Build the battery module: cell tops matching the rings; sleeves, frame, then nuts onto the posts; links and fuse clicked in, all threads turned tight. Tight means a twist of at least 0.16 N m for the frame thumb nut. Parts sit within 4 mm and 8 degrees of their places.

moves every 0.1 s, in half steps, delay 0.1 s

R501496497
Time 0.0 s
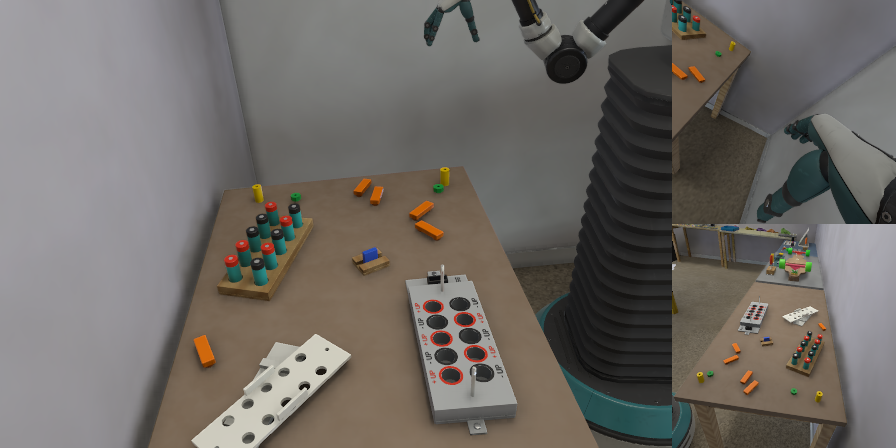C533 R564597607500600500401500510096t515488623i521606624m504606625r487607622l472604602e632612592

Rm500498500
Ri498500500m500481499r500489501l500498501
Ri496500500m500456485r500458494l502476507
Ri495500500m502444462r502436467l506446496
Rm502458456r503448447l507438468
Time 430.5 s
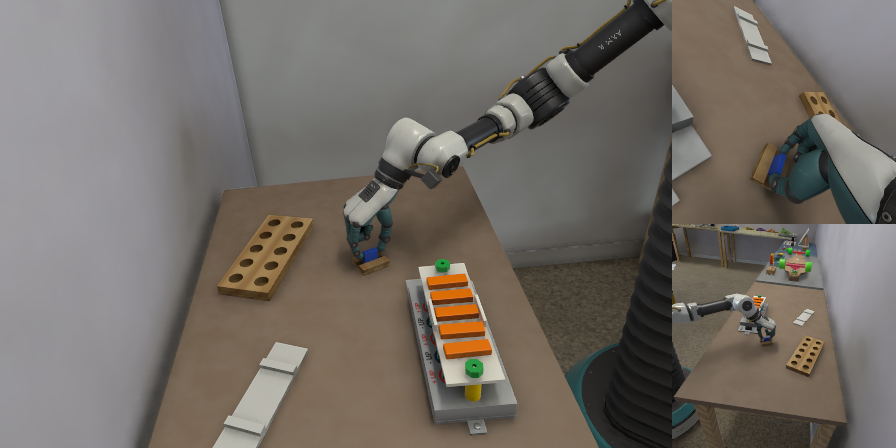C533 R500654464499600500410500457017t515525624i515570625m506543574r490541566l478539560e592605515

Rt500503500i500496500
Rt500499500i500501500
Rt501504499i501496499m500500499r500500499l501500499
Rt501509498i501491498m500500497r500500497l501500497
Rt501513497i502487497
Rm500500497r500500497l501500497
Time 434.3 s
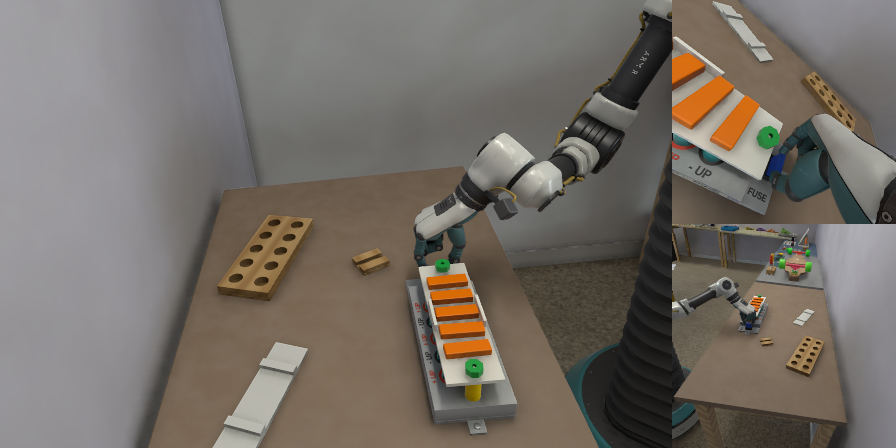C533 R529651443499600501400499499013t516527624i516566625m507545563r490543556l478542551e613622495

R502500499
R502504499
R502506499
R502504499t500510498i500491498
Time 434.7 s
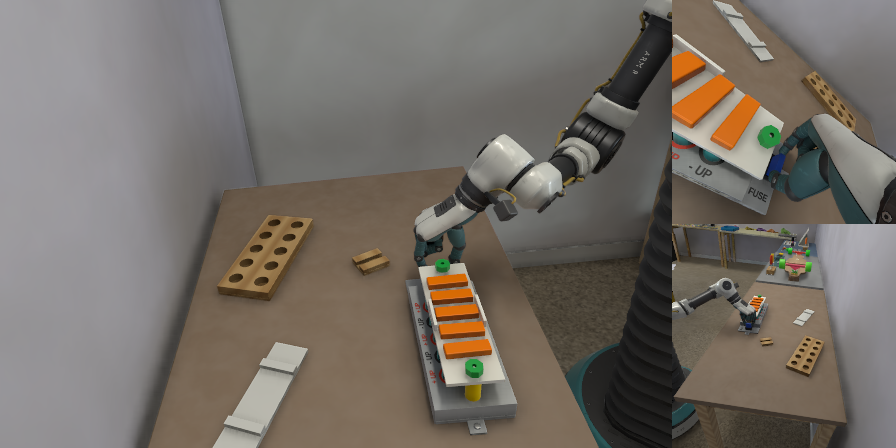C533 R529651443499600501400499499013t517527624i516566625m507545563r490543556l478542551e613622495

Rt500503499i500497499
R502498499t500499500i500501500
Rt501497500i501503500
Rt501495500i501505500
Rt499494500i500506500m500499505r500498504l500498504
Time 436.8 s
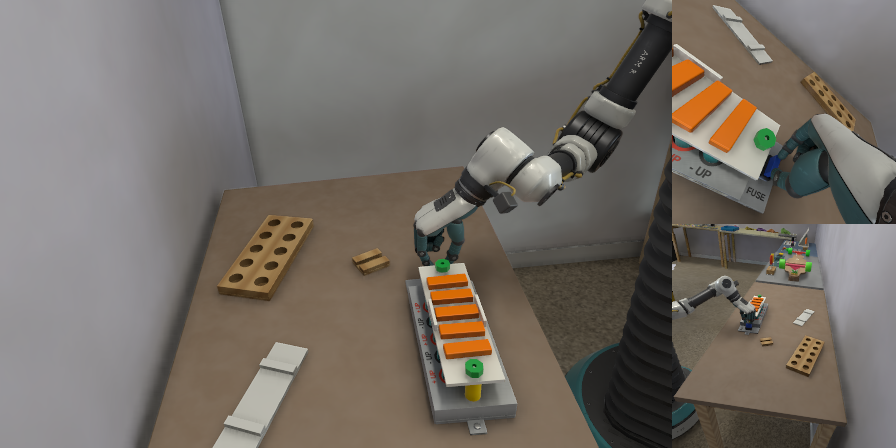C533 R530649443500600500400500499005t515532624i516560626m507543574r490540566l478539560e612622496

Rt500504500
Rt500501499i500498499
Rt501506498i501493498m500500499r500500499l501500499
Rt500502499i500498499m499500500r500501500
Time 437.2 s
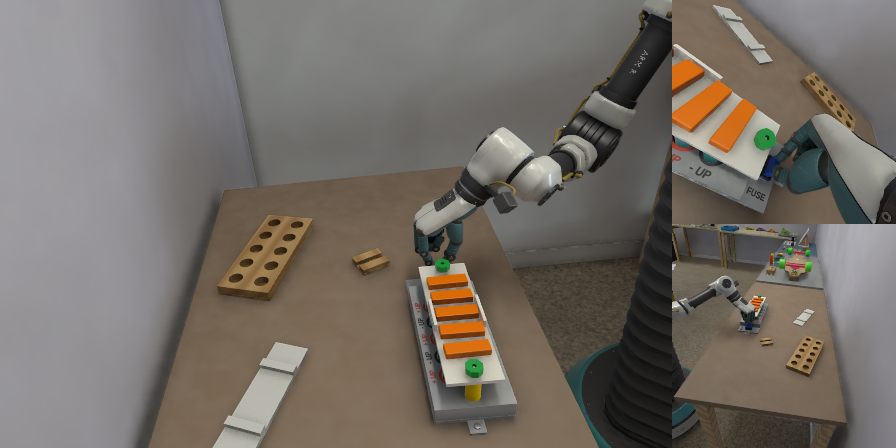C533 R530649443500600500400500499000t515536624i516556625m507543574r490540566l478539560e612622496

Rt501506498i501495498m500500499r500501498l500500498
Rt501510497i501492497m500500497r500500497l500500497
Rt501511496i502490496r500500497
Rt501506498i501494498m500500497r500500497l501501497
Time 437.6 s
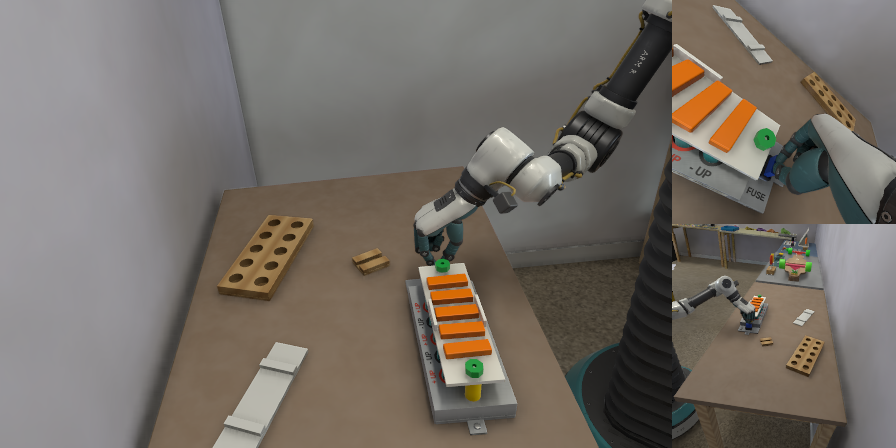C533 R530649443500600500400500499000t516540622i517552624m506543573r490541564l479540558e612622496

Rt500499501i500501501m500500497r500500497
Rt500498501m500500497l500500498
R502498499i500501500m500500497r500501498l500500498
R502504499t500498501i499503501m500500505r500500504l500499504
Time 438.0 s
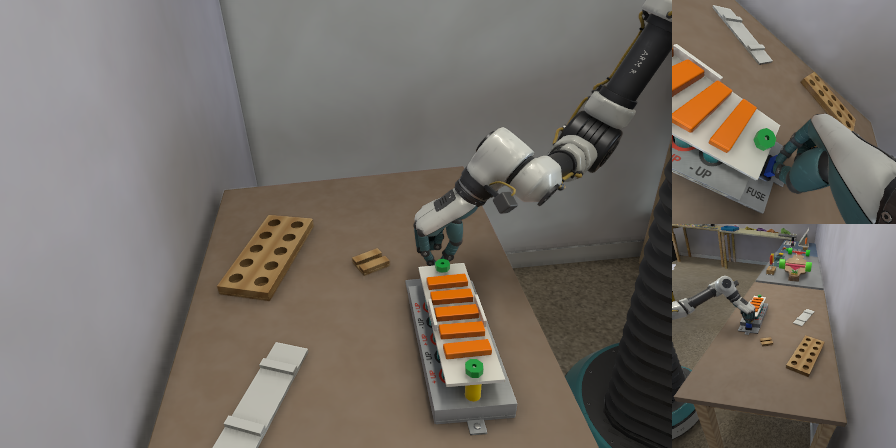C533 R530649443500600500400500499000t515539623i517553625m506543569r490540561l479540555e612622496

R502510499l500499505
R502514499
R503520501m500501502r499500502
R503526501i500503501
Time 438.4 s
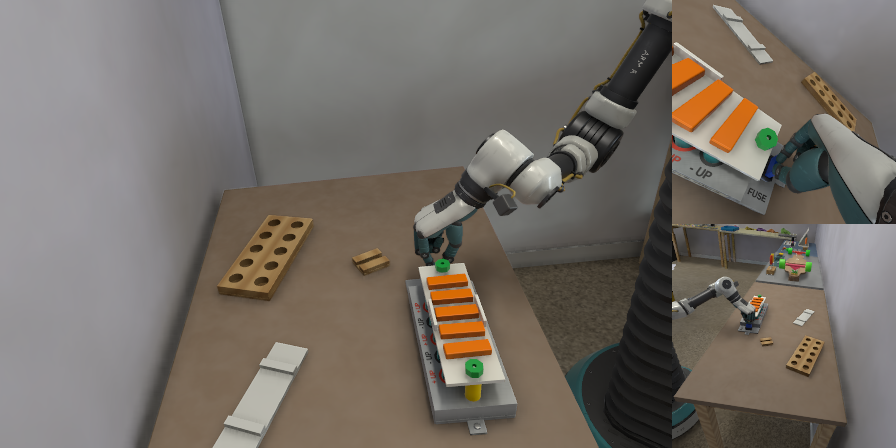C533 R530650442499600500400499499000t515538624i516554625m506543573r491540565l479539559e612622496

R503530503r500500501
R503532501i499504501r500500501
Rt500500501
Ri499505501
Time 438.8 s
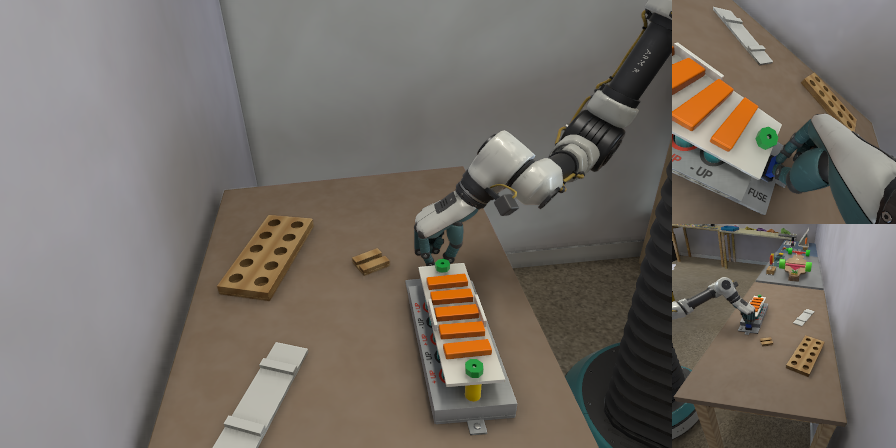C533 R530650442498600499400498499000t515538624i517554625m507544574r490540566l479539559e612622496

hold
hold
hold
R501520504t502500500
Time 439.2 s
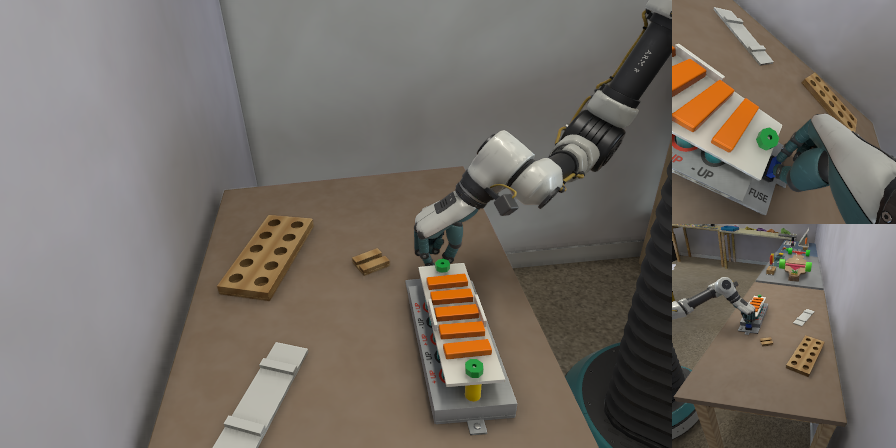C533 R530650442499600499400499499000t514538625i516556626m507544574r490540566l479539559e612622495

R501506504
R501498504
R503492503t502494500i499509500
R504490501t501480500i498523499
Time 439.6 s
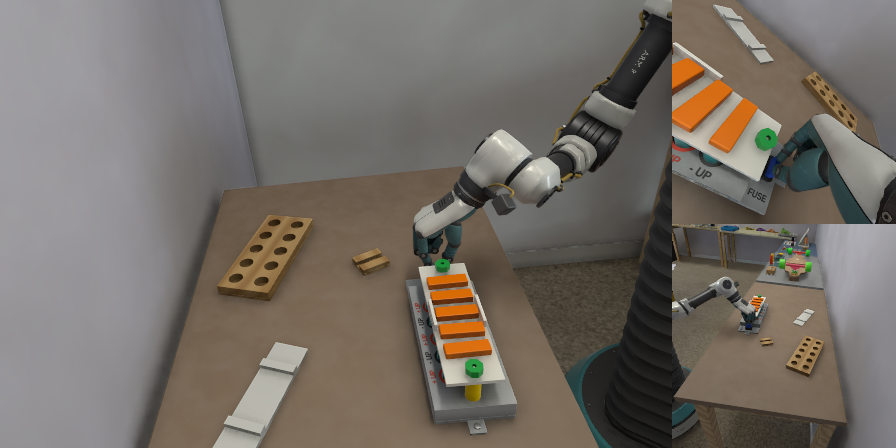C533 R529650443500600499400500499000t515538625i516556625m507544574r490540566l479539559e612622496

Rt500481500i498525498
Rt499488500i499511500
Ri500499500
Ri501494501
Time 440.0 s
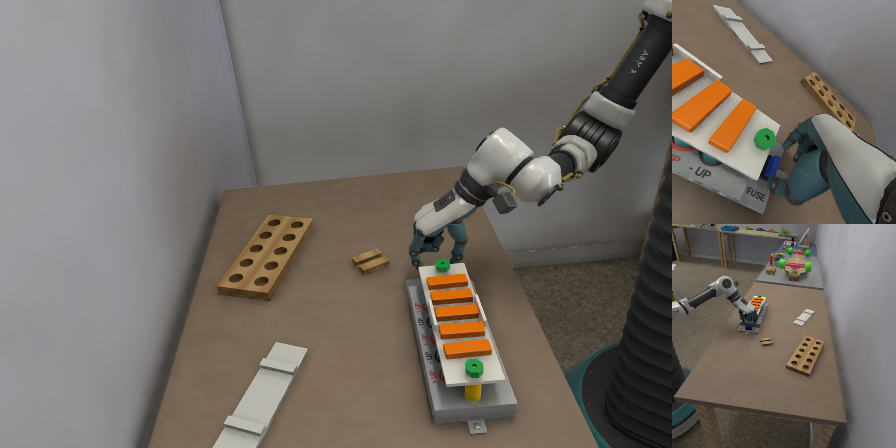C533 R530649443500600500400500499027t515520625i514579625m507544574r490540566l479539559e612622496

R502500499
R502512499
R502522499
R502520499
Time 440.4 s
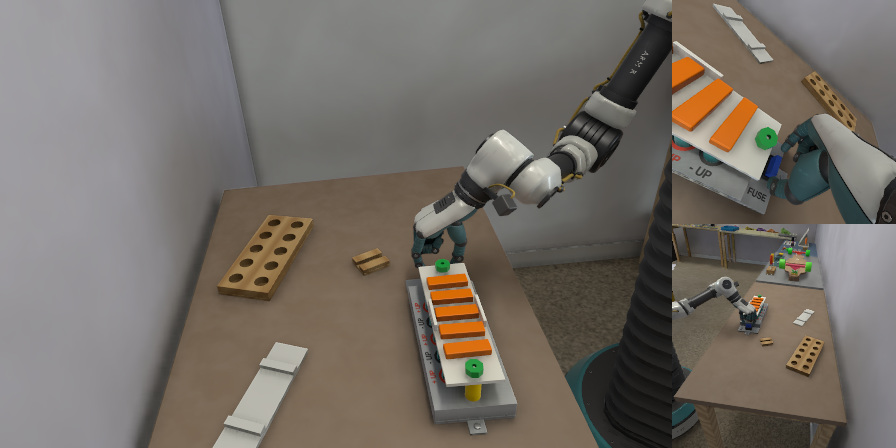C533 R530651443500600500400500499024t515520625i515574625m507544574r490540566l479539559e612622496

hold
hold
Rt500505500i500495500
hold
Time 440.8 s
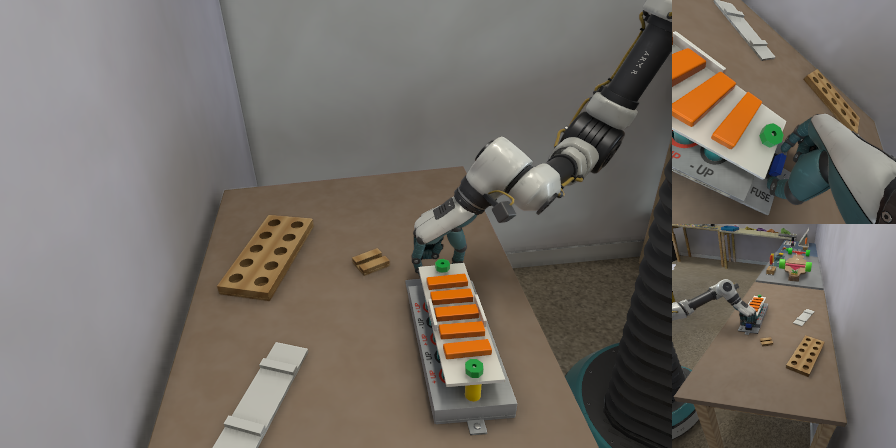C533 R530653443500600500400500499024t515520625i515573625m507544574r490540566l479539559e613622496

R503496501t500505500i500495500
Rt500505500i500495500
Rt500505500i500495500
Rt500506500i500497500
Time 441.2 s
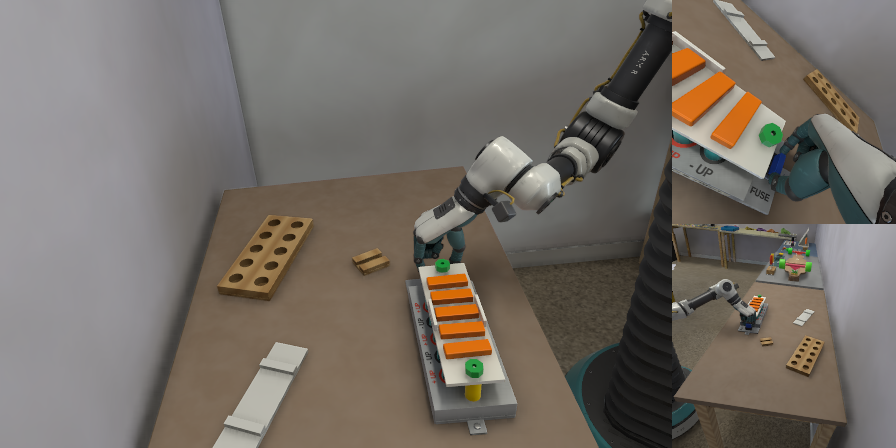C533 R530653443500600500400500499015t515526625i515568626m507544574r490540566l479539559e613622496

Rt500505499i500495499r500500499
Rt500510497i501489497m500500497r500500497l500500498
Rt501515495i502485495l501500497
Rm500500497r500500497
Rt501516496i502484496m500500497r500500497l501501497
Ri502485496m500500497r500500497
Rm500500497r500500497l500500498
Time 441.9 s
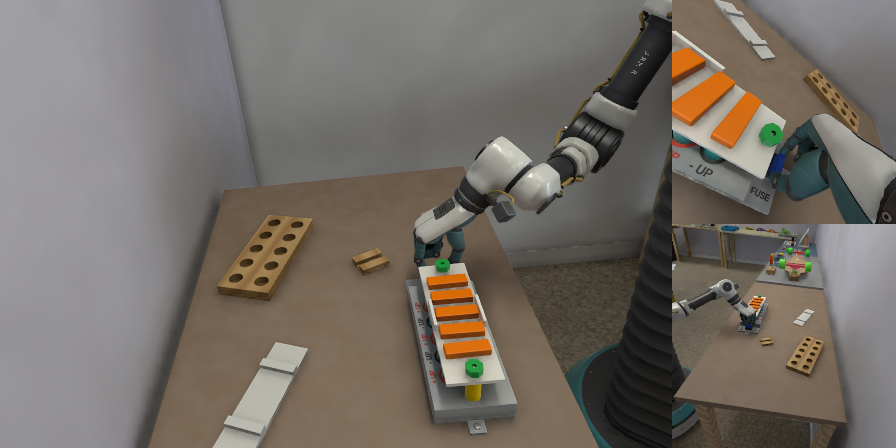C533 R530653443500600500400500499013t515527624i515566625m507544570r490540562l479540556e613622496

Rm500500497r500501497l500500498
R502494499
R502492499m500500497r500501497l500501498
hold
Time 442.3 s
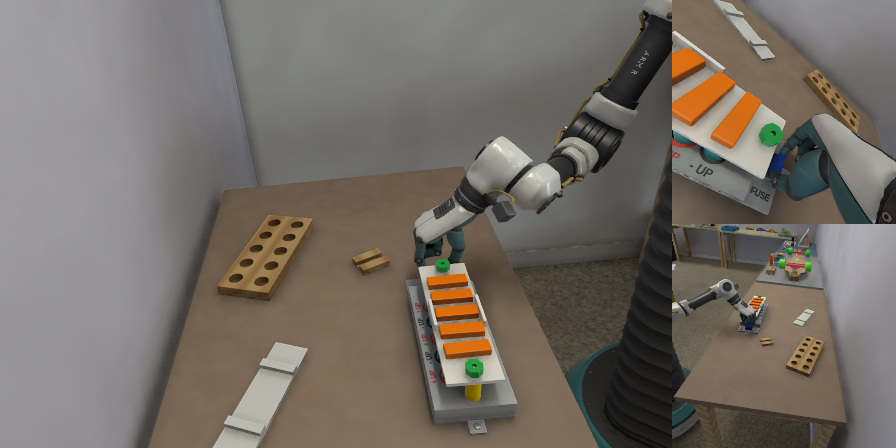C533 R530653443500600500400500499013t515527625i515566625m507544567r490541559l479540553e613622496

R502492499m500500497r500501498l500501498
hold
hold
R502494499t500508498i501492498
R502496499t501500500i500499500m500500501l500500501
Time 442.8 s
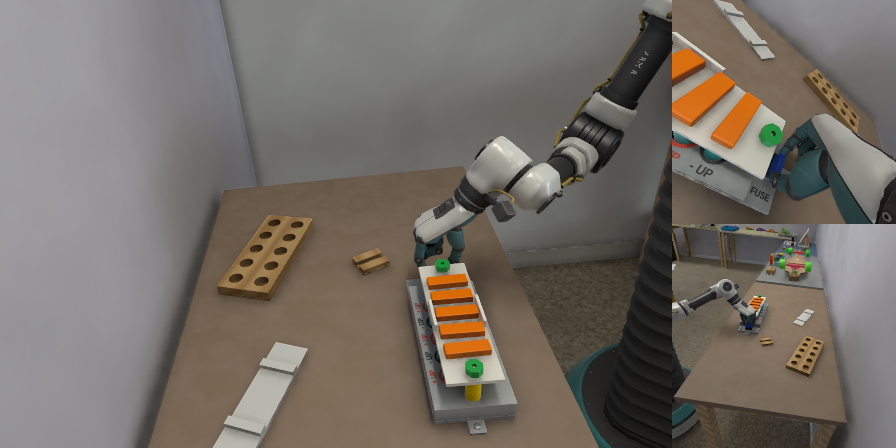C533 R529653443500600500400500499014t515526625i515567626m507544563r490542556l478541551e613622496

Rt500498500i500502500r500499500
R504492501t500496500i500504500
R504482501t500493500i500507500m500500502r500499502l500500502
R504470501t500499500i500502500m500499505r500499503
R515446500t500490500i500511500m500500506r500501505
R530426501t500488500i500512500m499500506r500500504l501498503
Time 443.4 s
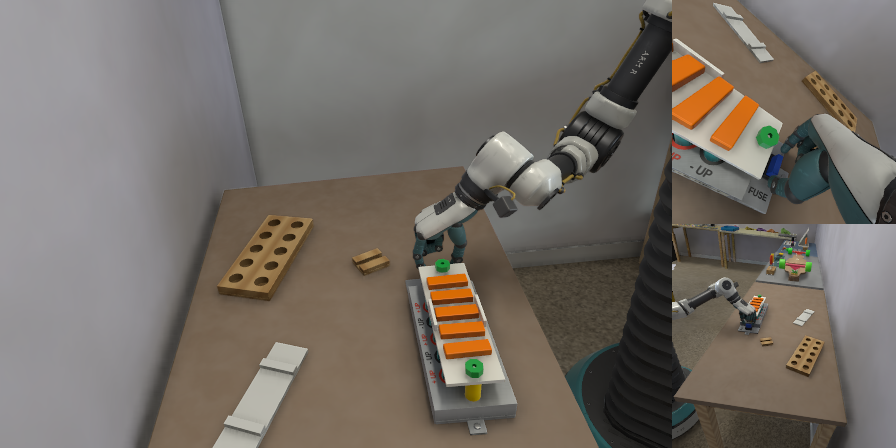C533 R530650443500600500400500499022t515521625i515572626m507544566r490540558l478541553e612622496

R542414501m499500505l501499503
R547416502r500500502l500500503
R538434500m500500502r500500502l500500503
R527456500l500500502
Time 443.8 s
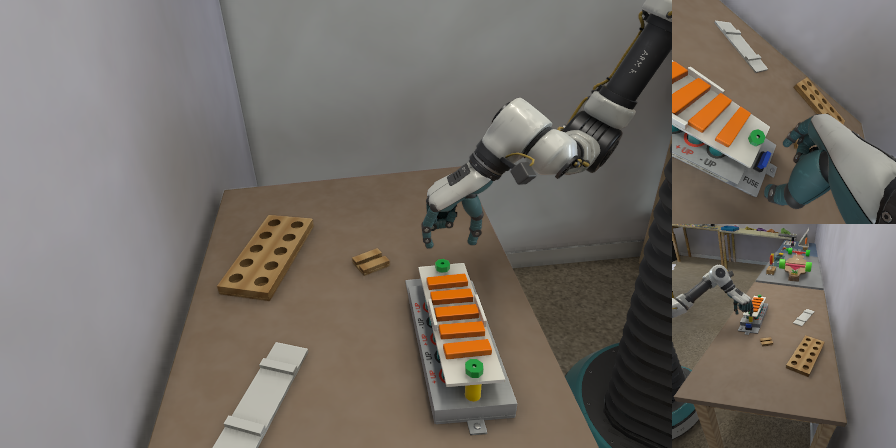C533 R536635443499600500400499499039t515510625i515584626m506543573r490541562l478540556e612622495

R515480500m500500501r500500502
Rr500500502l500500501
hold
Rl501499501
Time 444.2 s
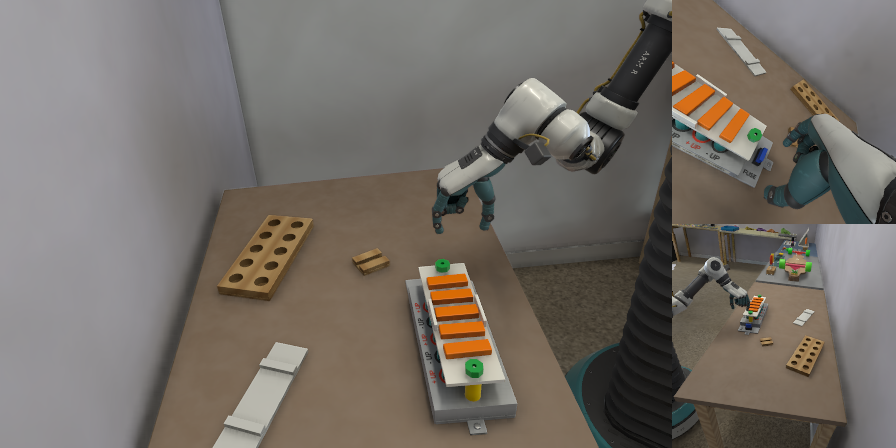C533 R540630443500600500400500499040t515509625i515584626m506543574r490541565l478540558e612622494

hold
hold
hold
hold
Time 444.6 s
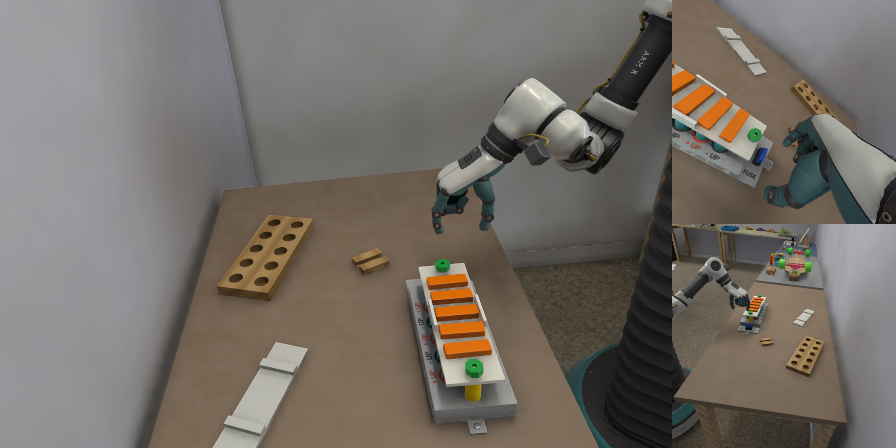C533 R540630443500600500400500499040t515509625i515584626m506543574r491541566l479539559e612622494

hold
hold
hold
hold
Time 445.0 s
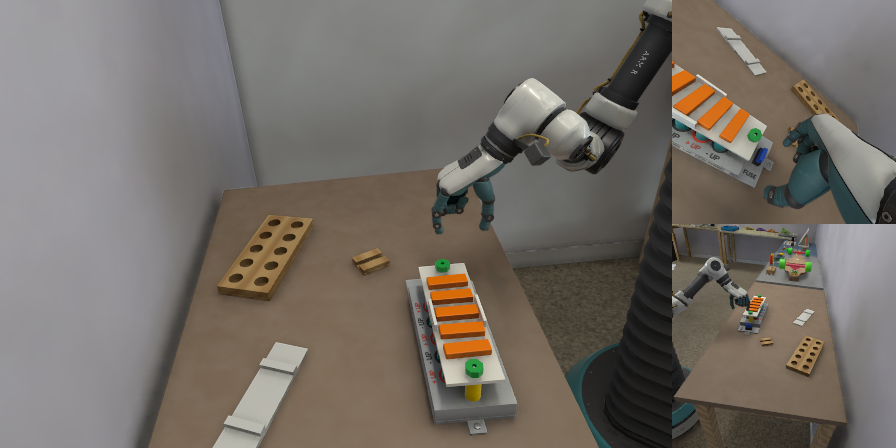C533 R540630443500600500400500499040t515509625i515584626m506543574r491541566l479539559e612622494

done
